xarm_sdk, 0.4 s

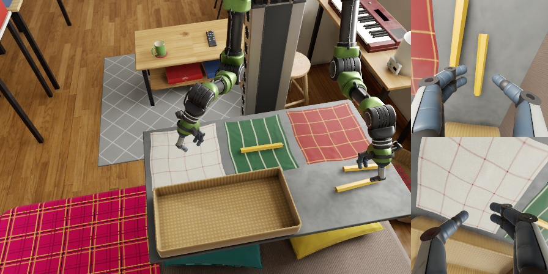R 438 -475 110, 0 1 -100, -49 87 1, 38, tips 0 -28 145, 12 26 147, -12 27 147. L 667 154 88, 0 0 -100, 100 10 0, 44, tips 0 31 145, 12 -30 146, -12 -30 146. Base. Camera 1224 -481 1115, -63 5 -78, 15 99 -5
right.set_servo_cartesian([438.4, -474.5, 109.8, 179.6, 0.0, -150.4])
right.set_gripper_position(254)
right.move_thumb(0.0, -28.3, 145.4)
right.move_index(11.5, 26.5, 146.8)
right.move_middle(-11.5, 26.5, 146.8)
left.set_servo_cartesian([667.2, 154.0, 88.4, -179.8, 0.0, 95.6])
left.set_gripper_position(299)
left.move_thumb(0.0, 31.4, 145.0)
left.move_index(11.5, -30.1, 146.4)
left.move_middle(-11.5, -29.8, 146.5)
base.move(0.0, 0.0, 0.0)

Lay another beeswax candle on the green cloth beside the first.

right.set_servo_cartesian([438.5, -474.5, 109.8, 179.6, -0.1, -150.4])
right.move_thumb(0.0, -28.0, 146.1)
right.move_index(11.5, 26.7, 146.9)
right.move_middle(-11.5, 26.7, 146.9)
left.set_servo_cartesian([668.1, 143.3, 63.2, -179.8, 0.0, 95.6])
left.move_thumb(0.0, 31.5, 144.9)
left.move_index(11.5, -30.2, 146.4)
left.move_middle(-11.5, -30.3, 146.4)
base.move(0.2, 0.1, 0.0)
